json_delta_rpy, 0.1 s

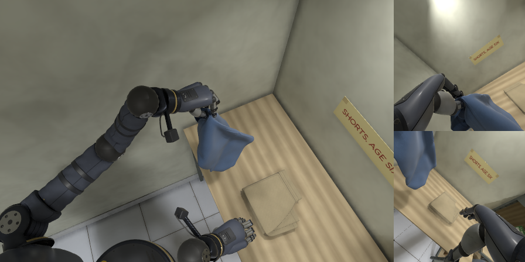R 572 -92 1083, 0 0 -100, 100 0 0, 96, tips 15 -12 123, 21 106 124, 4 106 125, -13 107 122, -28 104 102. L 692 187 1273, 30 -3 -95, -95 8 -30, 0, tips 14 -38 125, 22 -51 126, 6 -52 126, -13 -47 122, -27 -49 109. Base. Camera 512 -156 1916, 16 43 -89, 86 -50 -9

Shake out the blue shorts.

{"left": {"position": {"x": 12.0, "y": -0.1, "z": -28.6}, "rotation": {"roll": 0.4, "pitch": 5.4, "yaw": 0.1}}}
